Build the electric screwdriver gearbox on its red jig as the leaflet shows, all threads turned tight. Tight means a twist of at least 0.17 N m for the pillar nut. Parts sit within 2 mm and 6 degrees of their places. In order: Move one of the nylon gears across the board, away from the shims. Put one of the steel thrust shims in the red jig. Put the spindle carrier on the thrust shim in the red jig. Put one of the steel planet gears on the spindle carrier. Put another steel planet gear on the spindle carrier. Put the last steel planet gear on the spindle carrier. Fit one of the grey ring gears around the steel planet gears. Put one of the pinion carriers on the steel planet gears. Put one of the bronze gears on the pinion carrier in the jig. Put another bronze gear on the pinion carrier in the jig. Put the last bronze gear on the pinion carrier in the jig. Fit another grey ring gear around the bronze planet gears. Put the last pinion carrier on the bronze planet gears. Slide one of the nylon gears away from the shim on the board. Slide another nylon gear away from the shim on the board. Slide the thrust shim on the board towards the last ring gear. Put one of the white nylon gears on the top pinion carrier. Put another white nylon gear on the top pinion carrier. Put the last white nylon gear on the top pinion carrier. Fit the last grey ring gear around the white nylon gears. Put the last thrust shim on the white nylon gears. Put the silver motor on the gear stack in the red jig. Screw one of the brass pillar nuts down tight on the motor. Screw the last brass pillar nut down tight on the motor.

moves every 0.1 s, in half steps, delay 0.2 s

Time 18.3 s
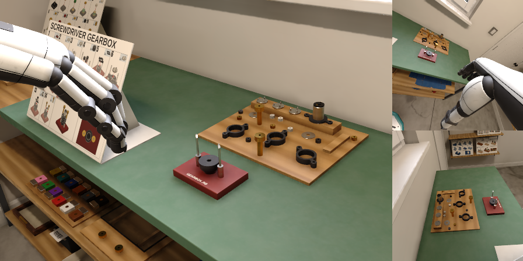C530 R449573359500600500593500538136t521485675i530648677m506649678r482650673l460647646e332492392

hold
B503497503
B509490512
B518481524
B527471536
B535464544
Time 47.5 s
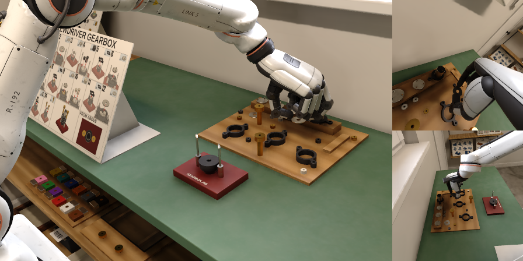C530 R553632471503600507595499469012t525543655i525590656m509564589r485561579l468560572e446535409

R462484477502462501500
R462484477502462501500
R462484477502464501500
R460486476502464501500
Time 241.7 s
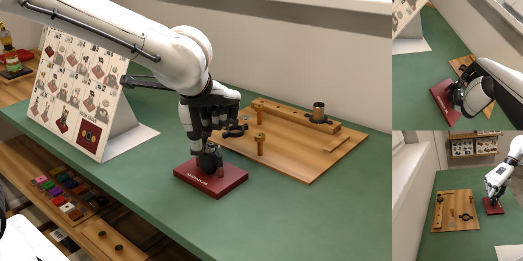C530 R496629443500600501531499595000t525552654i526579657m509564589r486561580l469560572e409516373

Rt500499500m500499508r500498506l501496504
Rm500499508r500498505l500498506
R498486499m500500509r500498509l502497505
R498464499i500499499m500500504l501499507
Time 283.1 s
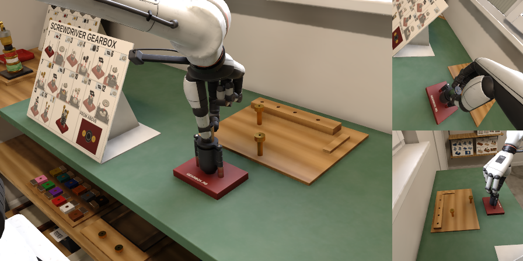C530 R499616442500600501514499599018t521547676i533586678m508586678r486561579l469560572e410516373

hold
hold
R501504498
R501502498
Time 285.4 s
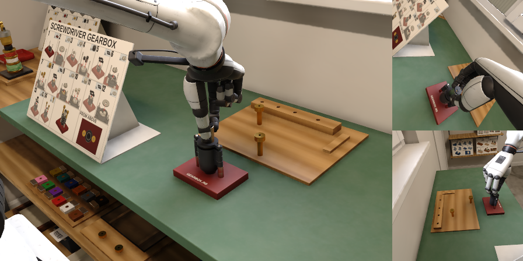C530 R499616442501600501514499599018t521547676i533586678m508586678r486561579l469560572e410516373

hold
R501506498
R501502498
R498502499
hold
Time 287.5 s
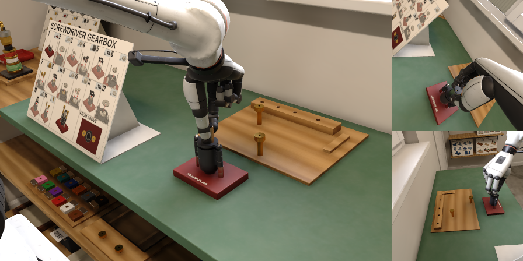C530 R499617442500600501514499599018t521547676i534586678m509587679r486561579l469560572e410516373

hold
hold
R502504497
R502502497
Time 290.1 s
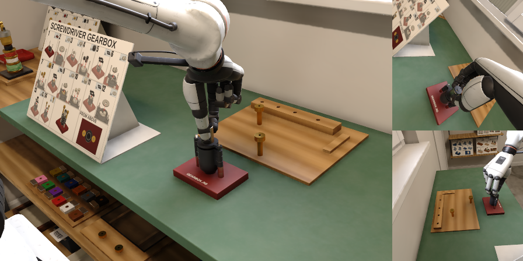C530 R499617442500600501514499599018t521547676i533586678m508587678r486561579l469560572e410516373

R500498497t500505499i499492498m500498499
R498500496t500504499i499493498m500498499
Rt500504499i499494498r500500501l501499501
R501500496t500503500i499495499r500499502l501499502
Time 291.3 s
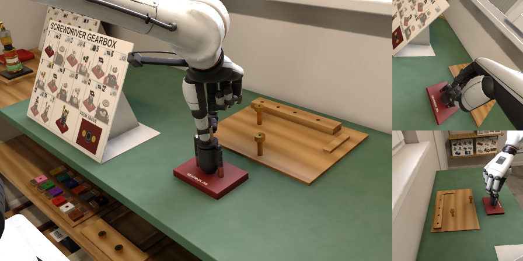C530 R498617442500600501514499599021t521545677i534586678m509588678r486559586l470557578e409516373

R501504496l501500501
R501506496i499497499m500499499
R501502498
R501502498r500499501
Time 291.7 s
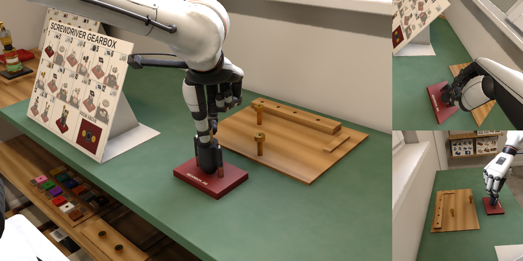C530 R498618442500600501514499599021t521545677i534586678m509588678r486559587l470556579e410516373

hold
hold
R500500500t501504499i499496499m500498500
R502502501t501507498i499494499m500496499r499501498l500501498
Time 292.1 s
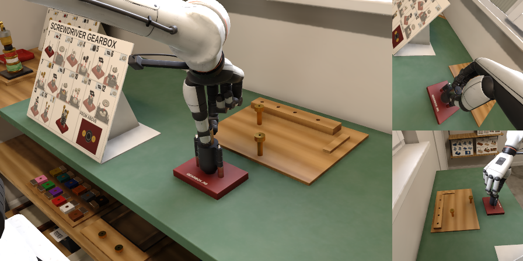C530 R499618442500600501514499599021t521545677i534586678m509588678r486558588l470556579e410516373

Rr499501496l500501497
R500502500t501507498l500501497
R500504500r500501496l500501497
Rr500501496l500501497
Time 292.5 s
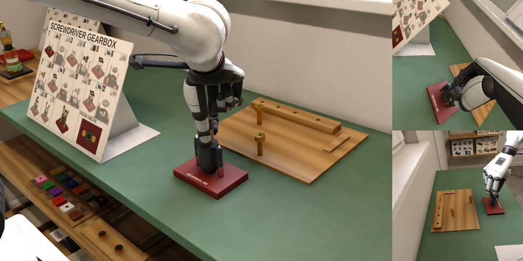C530 R499618442500600501514499599020t521545677i534585678m509587678r486558585l469558577e410516373

hold
Rr500501497l500501498
hold
hold
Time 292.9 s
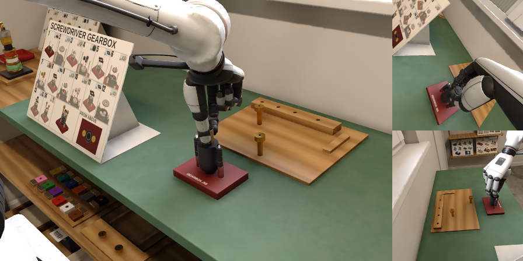C530 R499618442500600501514499599020t521545677i534585678m509587678r486559581l469559574e410516373

Rt501504499i499498499m500499499
R498496499t500500501i500499500m500499500r500500501l500500501
R498478499t500499500i500501500m500501500
R500458500t500499500i500502500m500502500
R506448502500498500500t500498499i500503500m500503500
R514452505500494500500t500497500i500503500m500503500
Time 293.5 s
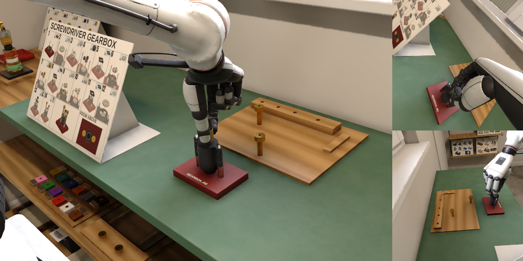C530 R498617442500600501514499599022t521543677i534586679m509587678r486560581l468559573e409516373

R531474515499484502500t500494500i500508500m500506500r500498504l500499502
R546496526499474502500t500499500i500504500m500502500r500498506l501497506
R558514532500468500500t501498500i500504500m500503500r500499504l501498504
R562522533502466501500r500500503l502497505
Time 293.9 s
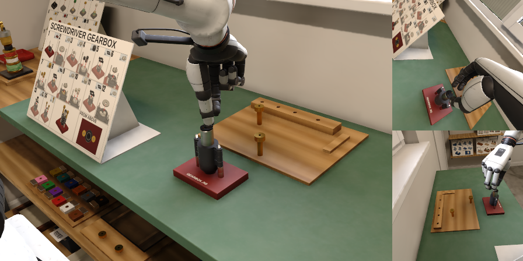C530 R502607444501600501508499600030t521540677i534591678m509592678r486559582l468559574e412516374

R565524533502464501500r500500503l501498504
R567526534502464501500l501498504
R564528534500466500500r500500503l501500503
R559532531501468498500r500500503
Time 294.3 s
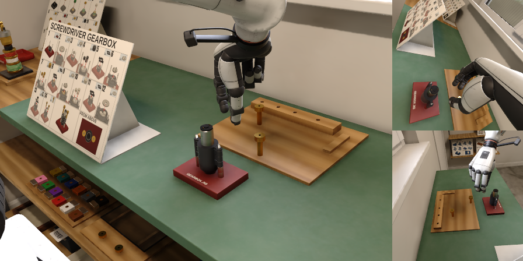C530 R515611451500600501483499598035t522538677i534594678m509595678r486558588l470555581e434521383

R541536522501478498500r500500503l500501502
R523536512501488498500r500500503
R506522505r500499502
R500506500
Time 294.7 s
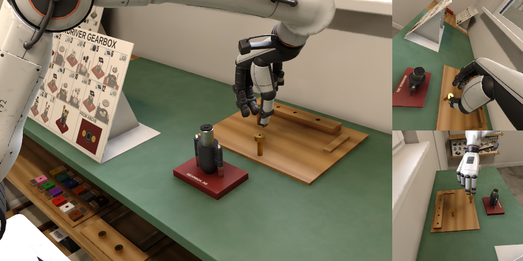C530 R527617457499600501462499592035t522538677i534595678m509595678r486558591l470555584e453532391

R498498499501500498500
hold
hold
R498514499
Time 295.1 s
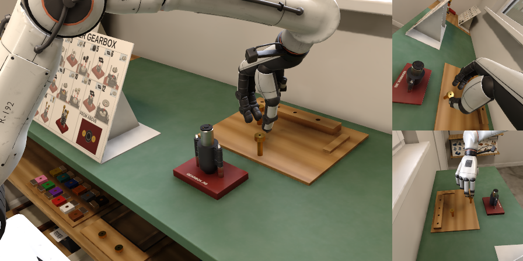C530 R529621458500600501459499591035t522538677i534595678m509595678r486557594l470555585e455534392

R498530499
R500538500
R499534502
R498526499
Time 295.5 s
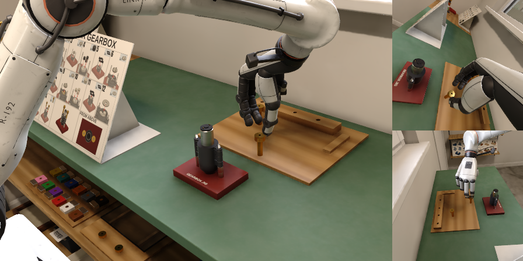C530 R529624458500600501459499591035t522538677i534595678m509595678r486557594l470555585e456534392

R498516499
R498506499
R498502499
hold
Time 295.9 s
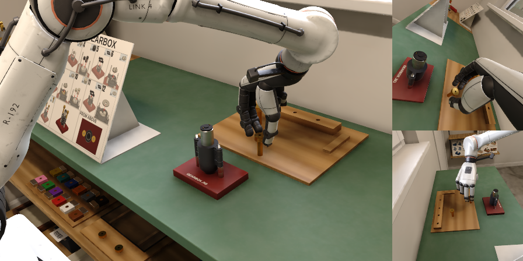C530 R529631458500600501459499591035t522538677i534595678m509595678r486557594l470555585e457536393

Rt500503500i500496500m500497500
Rt500505500i500493500m500495500
Rt500505500
Rt500505500i500493500m500495500
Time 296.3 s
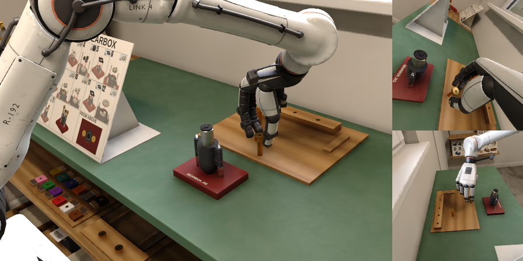C530 R529632458500600501459499591032t522540677i534592679m509593678r486557594l470555585e457536393

Rt500504500i500493500m500495500
Rt499504500i500493499m500495500
Rt499500500i499498499m500495500
Rm500495500
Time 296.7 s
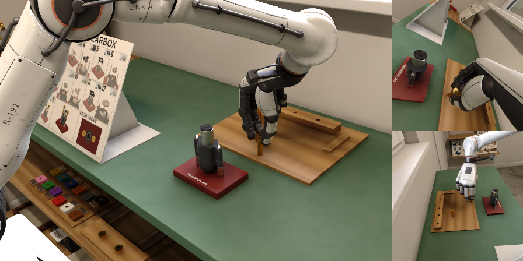C530 R529631458500600501459499591019t522545677i534584679m509586678r486557594l470555585e457536393

Rt501506498i499496499m499499499r500500499l500500499
Rt501512497i500494499m499499498r500500496l501500496
R498496499t501509498i500496499m500500499
R498490499t501508498i499495498m500498499r500500496l501501496
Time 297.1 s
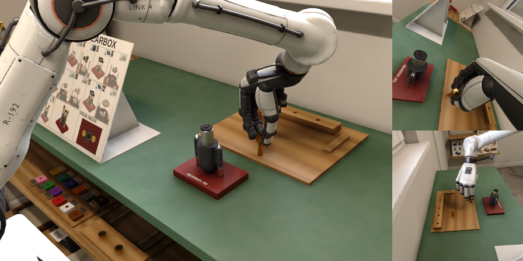C530 R529631458500600501459499591017t521545677i534582678m509584678r486557593l469555584e457536393

R498480499t502508498i498494498m500496499r500500496l501501496
R498470499t502509498r500500496
R498466499r500501496l500501497
R498474499t501511497i499493498m500496498r499501496l500501497
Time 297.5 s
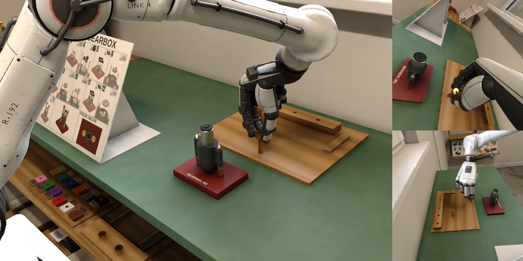C530 R529629458500600501459499591016t521546676i534583678m509585678r486557587l470556579e457535393

Rt501512497i499492498m500495498r499501496l500501497
Rt502513497r499501496l500501497
Ri498492497
Rr500502498l500501498
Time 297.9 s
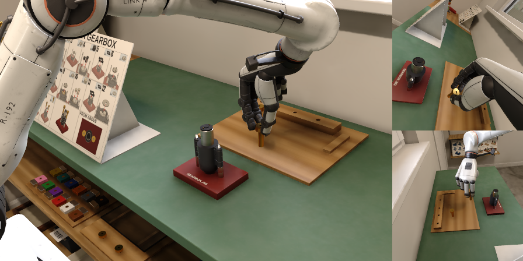C530 R529625458500600501459499591015t521547677i534582679m509584678r486557583l470558575e455534392

hold
hold
Rr499502499
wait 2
R485478497
R467456491
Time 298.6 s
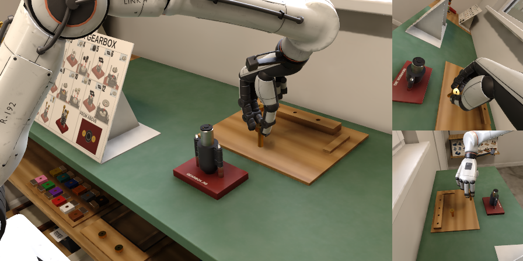C530 R529625458500600501459499591015t521547677i534582678m509584678r486560580l469559572e456534392

R443444483
R422446478500498500500
R410448474
R408452473
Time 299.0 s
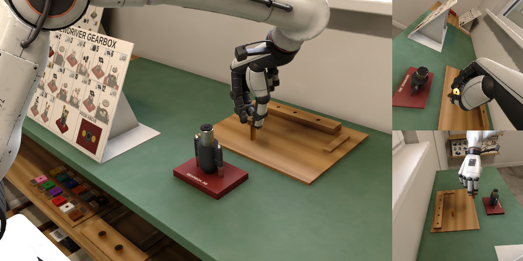C530 R525620457500600501459499591015t521547677i534582678m509584678r485561580l469559572e449529389

R408460473
R414468475498498503500
R431486479
R455504487
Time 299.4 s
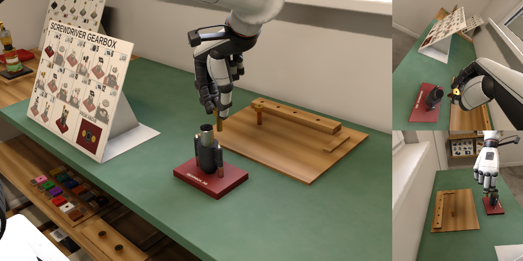C530 R503609451501600502458499591015t521547677i534582678m509584678r485561580l469559572e430520382

R479508495
hold
hold
hold
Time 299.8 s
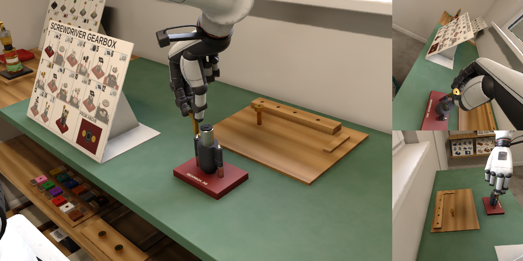C530 R493608448501600501457500590015t521547677i534582678m509584678r485561579l469559572e421517379

R500498497
hold
R500498497
hold
hold
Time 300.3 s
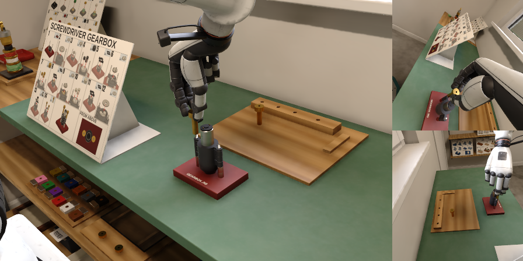C530 R493608448500600501457499590015t521547677i534582678m509584678r485561579l469559572e421517379

hold
R500500500
R502502501
R500506500i498491497m500496498
R498510499
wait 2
